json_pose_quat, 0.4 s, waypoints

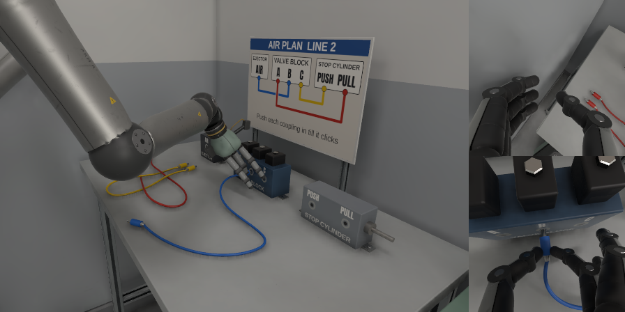R 612 -335 61, 42 -28 -86, -47 -88 5, 8, tips 0 -14 144, 23 78 146, 0 12 146, -23 78 146. L 578 275 213, 63 11 -77, 16 -99 -1, 24, tips 0 22 145, 23 -20 147, 0 -20 147, -23 -20 147. Base. Camera -153 -786 431, 80 50 -34, 53 -85 2
{"right": {"position": [0.612, -0.335, 0.061], "rotation": [0.087, 0.938, -0.229, 0.246], "gripper": 0.008, "thumb": [0.000, -0.014, 0.144], "index": [0.023, 0.078, 0.146], "middle": [0.000, 0.012, 0.146], "ring": [-0.023, 0.078, 0.146]}, "left": {"position": [0.578, 0.275, 0.213], "rotation": [0.030, -0.937, -0.074, -0.340], "gripper": 0.024, "thumb": [0.000, 0.022, 0.145], "index": [0.023, -0.020, 0.147], "middle": [0.000, -0.020, 0.147], "ring": [-0.023, -0.020, 0.147]}, "base": [0.000, 0.000, 0.000]}

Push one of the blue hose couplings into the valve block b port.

{"right": {"position": [0.623, -0.339, 0.061], "rotation": [0.087, 0.938, -0.226, 0.247], "gripper": 0.000, "thumb": [0.000, 0.006, 0.134], "middle": [0.000, -0.019, 0.128]}, "left": {"position": [0.578, 0.276, 0.213], "gripper": 0.025, "thumb": [0.000, 0.023, 0.145]}}
